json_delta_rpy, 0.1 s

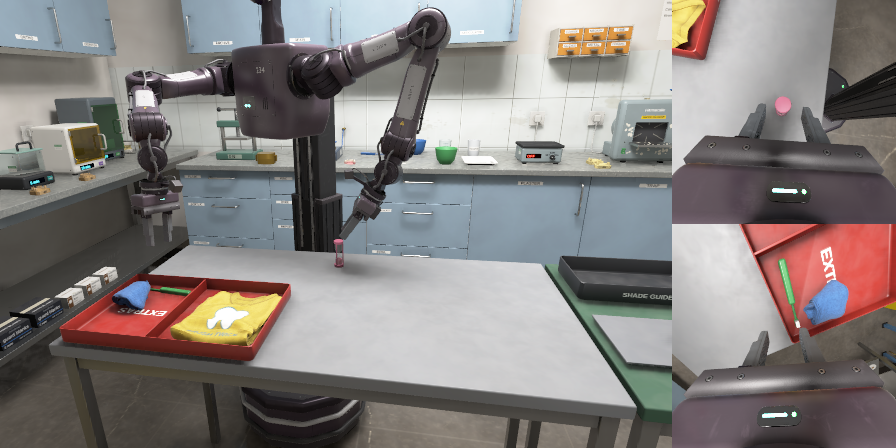R 519 41 136, 10 6 -99, 97 23 11, 44. L 116 334 109, 33 -47 -82, -81 -58 0, 51. Base. Camera 975 1063 509, -71 -63 -32, -66 75 -2

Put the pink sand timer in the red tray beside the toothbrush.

{"right": {"position": {"x": -3.9, "y": -14.7, "z": 6.4}, "rotation": {"roll": 0.0, "pitch": 0.1, "yaw": -2.4}, "grip": 0.42}, "left": {"position": {"x": 1.9, "y": -2.9, "z": -4.6}}}
